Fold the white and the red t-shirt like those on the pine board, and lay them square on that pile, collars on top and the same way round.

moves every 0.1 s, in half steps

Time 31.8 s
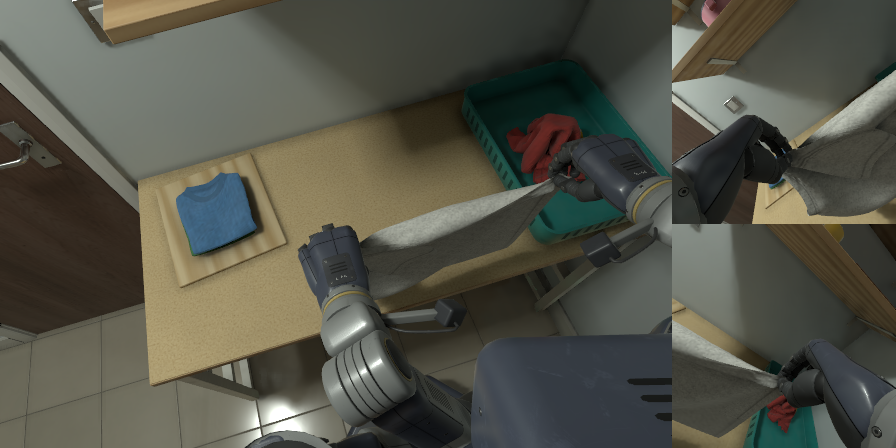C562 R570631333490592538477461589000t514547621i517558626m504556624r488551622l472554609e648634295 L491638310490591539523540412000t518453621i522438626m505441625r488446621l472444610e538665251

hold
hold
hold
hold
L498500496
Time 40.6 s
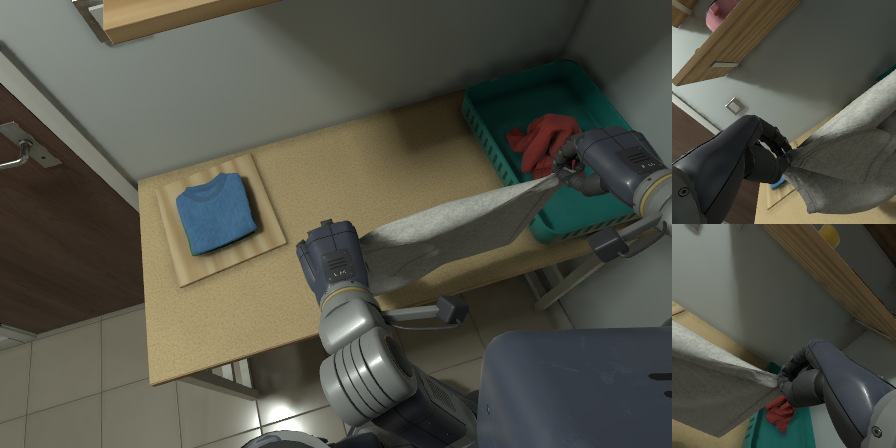C562 R570626333490592538477461589000t514547621i517558626m504556624r488551622l472554609e648630295 L491633310490591539523540412000t518453621i522438626m505441625r488446621l472444610e538660251

R498450496e501454502 L498450496e505450504
R498454496e500458500 L498454496e501456502
R499464498e501470493 L499466498e492470493
R498480496 L499482498e493488492
R498494496 Le498498496
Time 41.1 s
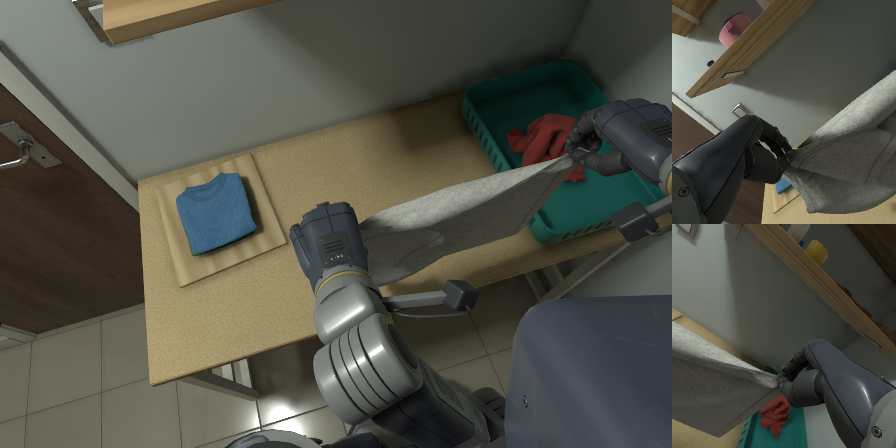C562 R570616333490592538477461589000t514547621i517558626m504556624r488551622l472554609e648619295 L491623310490592539523540411000t518453621i522438626m505441625r488446621l472444610e538650251

hold
R499498498
hold
hold
hold
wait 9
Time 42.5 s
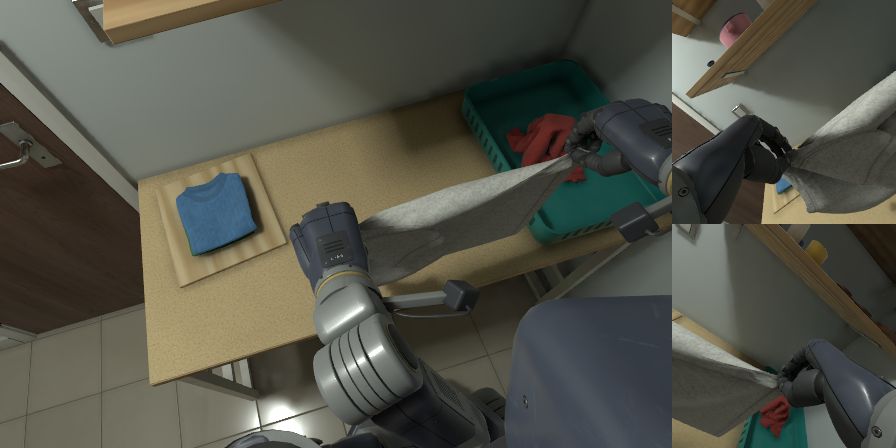C562 R570616333490592538477461589000t514547621i517558626m504556624r488551622l472554609e648620295 L491623310490591539523540412000t518453621i522438626m505441625r488446621l472444610e538650251

B498500500
B488500500
B473500500
L500496487 B459500499
L501494481503500501500 B451500499
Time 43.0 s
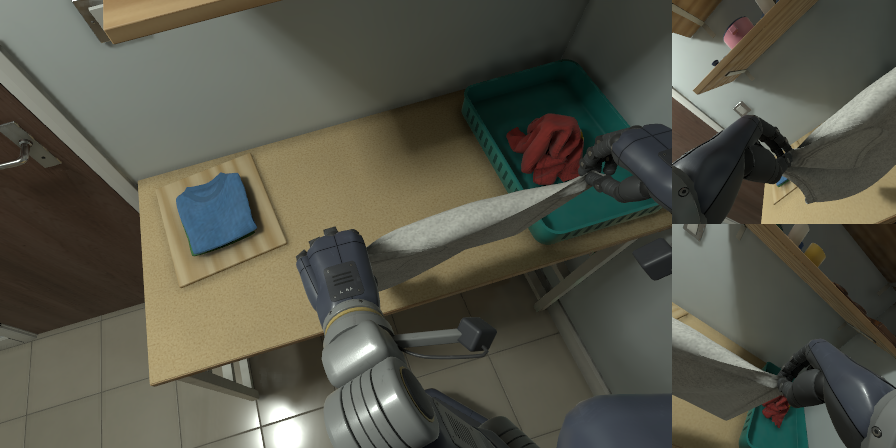C562 R573616325490592537477462589000t514547621i517558626m504556624r488551622l472554609e651619285 L494623301490592539523540411000t518453621i522438626m505441625r488446621l472444610e541650240

L501496486 B450500499
B456500500
B469500500
B487500500
hold
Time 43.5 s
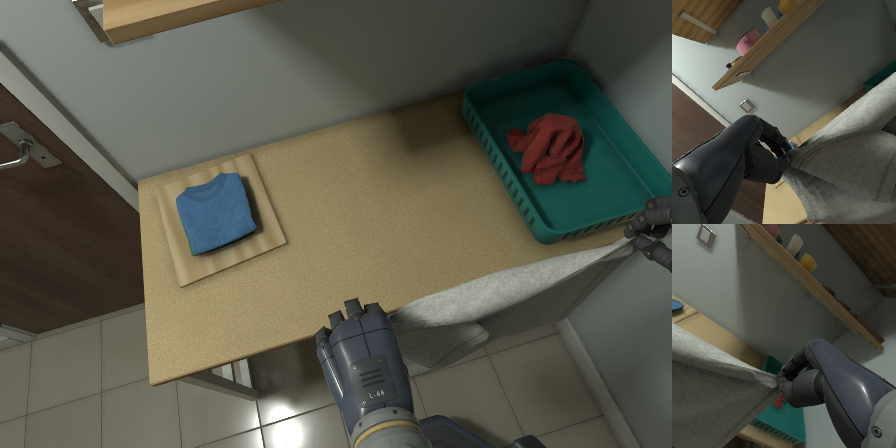C562 R579615302490592538477461589000t514547621i517558626m504556624r488551622l472554609e656620265 L500623279490591540523541412000t518453621i522438626m505441625r488446621l472444610e546651221

hold
hold
hold
hold
hold
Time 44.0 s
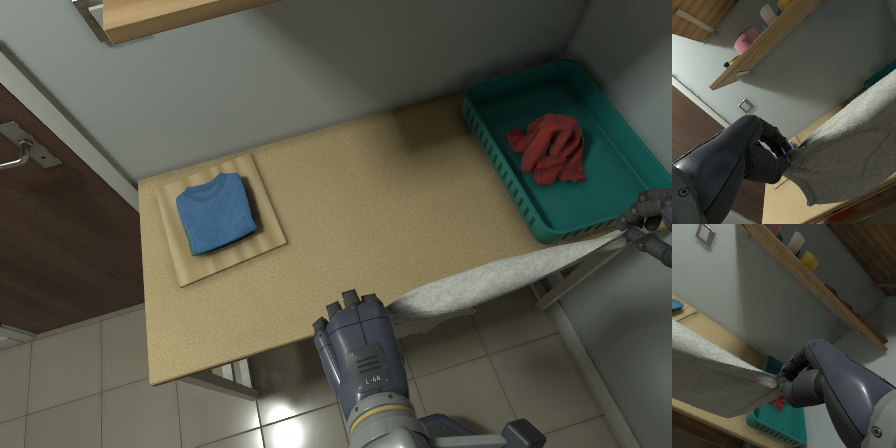C562 R578616304490592538477461589000t514547621i517558626m504556624r488551622l472554609e656619266 L499623281490591540523541412000t518453621i522438626m505441625r488446621l472444610e546651221

hold
hold
hold
hold
hold
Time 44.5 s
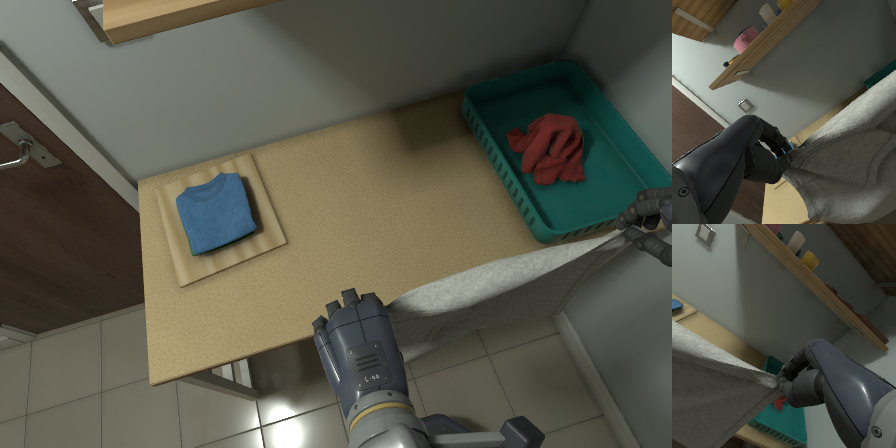C562 R578616304490592538477461589000t514547621i517558626m504556624r488551622l472554609e656620266 L499623281490591539523541412000t518453621i522438626m505441625r488446621l472444610e546651222

hold
hold
hold
hold
R498508496e500510500 L498508496e500510500
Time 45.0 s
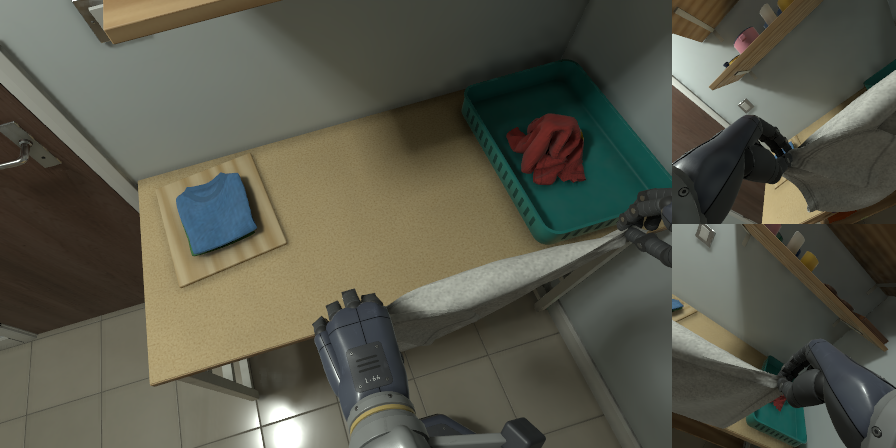C562 R578616304490592538477461589000t514547621i517558626m504556624r488551622l472554609e656619266 L499623281490591539523541412000t518453621i522438626m505441625r488446621l472444610e546651222

R498520496e500524500 L498520496e500522500
R498532496e500534500 L498532496e500534500
R499542498e501544497 L499542498e495546496
R498498496e501500502 L498500496e505498504
R498476496e501478502 Le504476503
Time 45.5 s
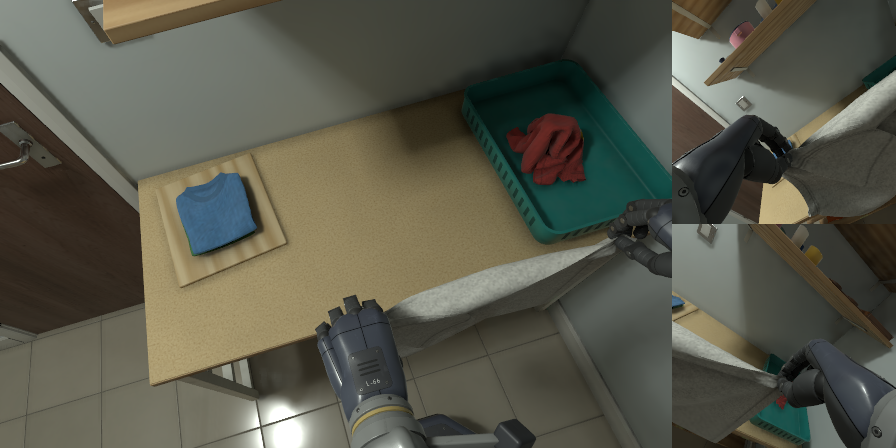C562 R578620304490592538477461589000t514547621i517558626m504556624r488551622l472554609e656625266 L499627281490591540523541412000t518453621i522438626m505441625r488446621l472444610e546656222

L498490496
hold
hold
hold
hold
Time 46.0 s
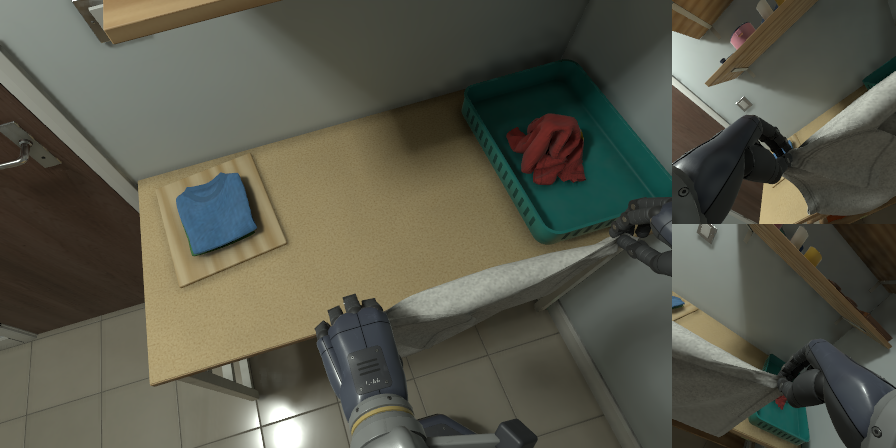C562 R578621304490592538477461589000t514547621i517558626m504556624r488551622l472554609e656624266 L499628281490591539523541412000t518453621i522438626m505441625r488446621l472444610e545655221

hold
hold
hold
hold
hold
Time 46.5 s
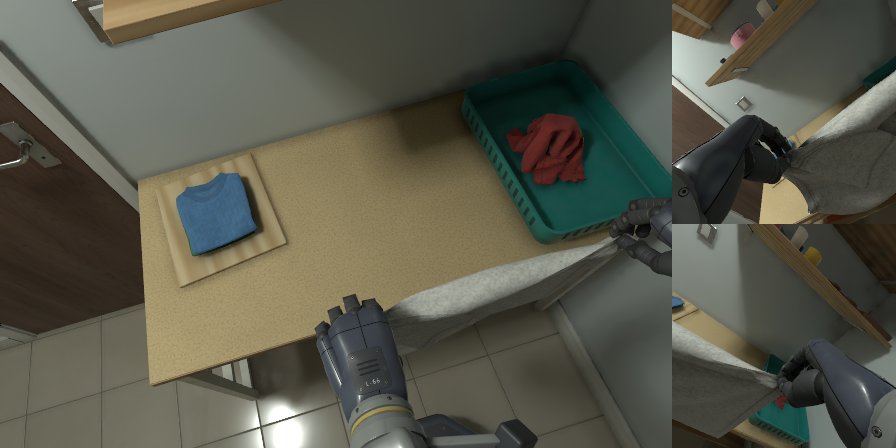C562 R578620304490592538477461589000t514547621i517558626m504556624r488551622l472554609e656624266 L499628281490591539523541412000t518453621i522438626m505441625r488446621l472444610e545655221

hold
hold
hold
hold
hold
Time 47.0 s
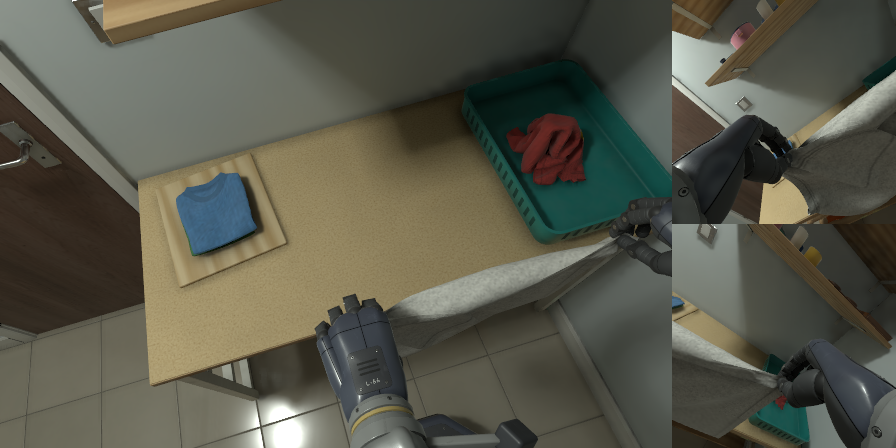C562 R578620304490592538477461589000t514547621i517558626m504556624r488551622l472554609e656624266 L499628281490591539523541412000t518453621i522438626m505441625r488446621l472444610e545655221

hold
hold
hold
R496504502496500497500 L496504502497500499500
R493510508492500498500 L495512507492500498500
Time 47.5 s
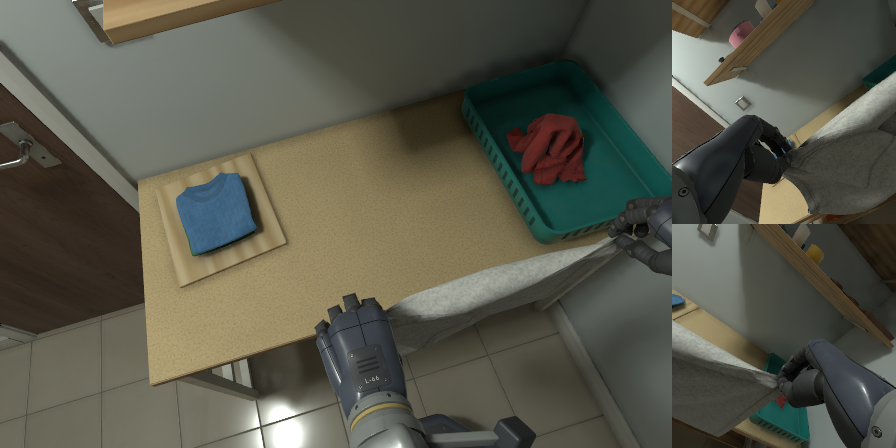C562 R578621305491593536477463590000t514547621i517558626m504556624r488551622l472554609e656624266 L499628282490592538523539411000t518453621i522438626m505441625r488446621l472444610e545655222

R491516516486500496500 L492520514486500496500
R489524522481500494500 L492526518484500495500
R489530526478500494500 L490534519478500494500
R489534526477500495500 L490538519477500495500e511474519
R490538519479500495500 L492542518481500494500t502476487e514476501
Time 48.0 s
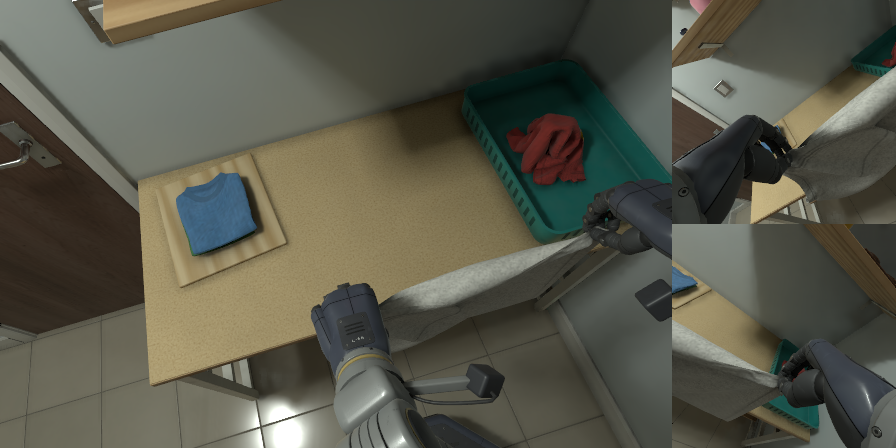C562 R576630311496599516475483595000t514547621i517559626m504556624r488551622l472554609e653622272 L497638287495598519525520405000t518453621i522439626m505441625r488446621l472444610e547650228

R492540515484500495500 L495544512484500495500e505494497
R495544512486500496500 L495546507487500498500i498521492e494512494
R495546507489500497500 L495548507489500497500i498522491m500510495r500501500l500501500e488522491
R495546507491500496500 L495548507489500497500t502476486e487522489
R494544510491500496500 L495548507492500498500m500511495e487520489
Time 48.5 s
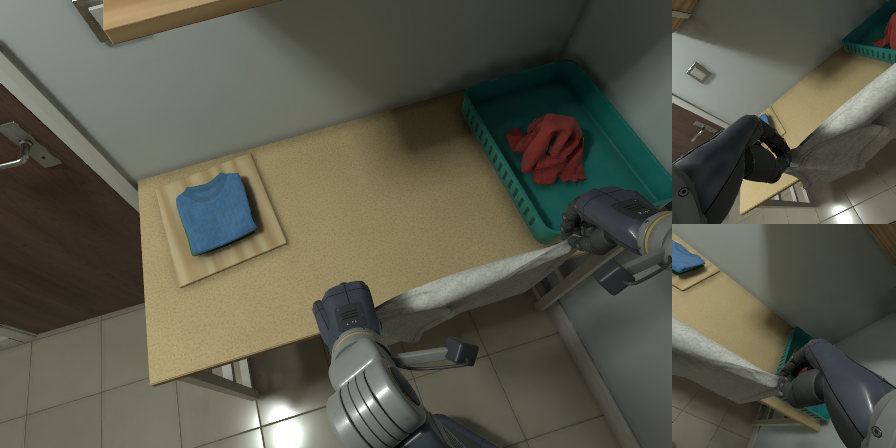C562 R575642314499600505475495597000t514548621i517559626m504556624r488551622l472554609e651627273 L496650289498600508525508404000t516453621i518438626m504441625r488447621l472445610e546653226

R494542515492500498500 L495544512492500498500e489522492
R495538516495500498500 L494540515495500498500e488516495
R493534520 L493536520497500499500
R491532525 L492534523
R490530533 L488532529
